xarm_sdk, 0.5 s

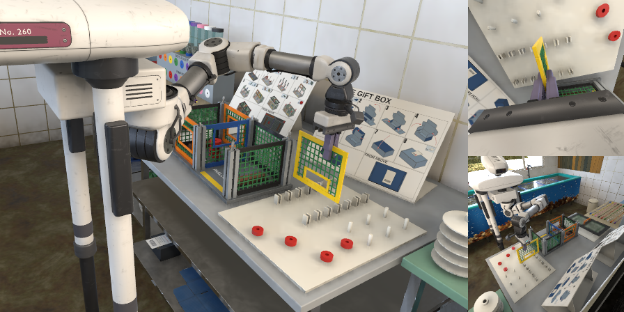R 697 -131 984, 1 0 -100, -100 -1 -1, 4. Base. Camera -85 -803 1405, 53 75 -41, 83 -55 6
arm.set_servo_cartesian([697.1, -131.5, 984.2, -179.7, 0.2, -89.4])
arm.set_gripper_position(31)
base.move(0.0, 0.0, 0.0)

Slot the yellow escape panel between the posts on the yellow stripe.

arm.set_servo_cartesian([668.1, -94.7, 1091.1, -179.9, -0.2, -90.0])
arm.set_gripper_position(3)
